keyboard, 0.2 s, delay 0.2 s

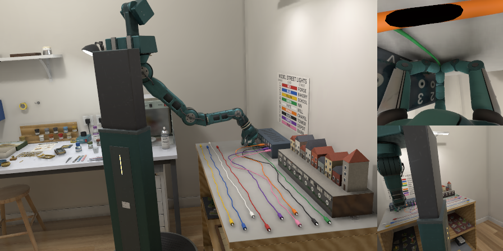R 346 565 1747, 26 81 53, -59 -30 75, 2, tips 0 -10 136, 9 5 136, -6 3 134. Base. Camera 572, -2 24 97, 100 7 0

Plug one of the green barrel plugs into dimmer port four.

> a5 r26 s6 e7 x2 index -1 -1 0 middle 1 -1 -1
